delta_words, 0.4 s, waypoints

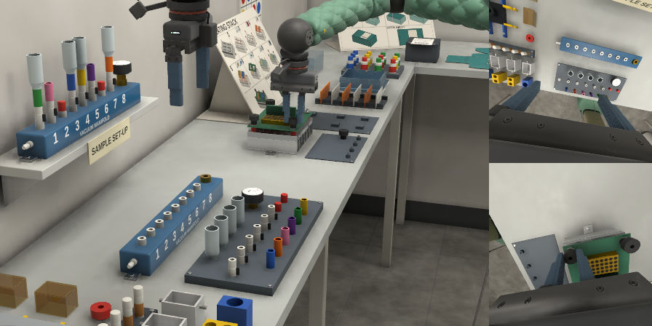R 125 587 1971, 0 100 0, -96 0 29, 23. L -91 349 1339, 0 100 0, 31 0 95, 110. Base. Camera 678, 0 34 94, 100 0 0

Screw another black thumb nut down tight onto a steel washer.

R right 0 ccw 49 open 14 L left 1 down 1 tipaway 0 B500500500
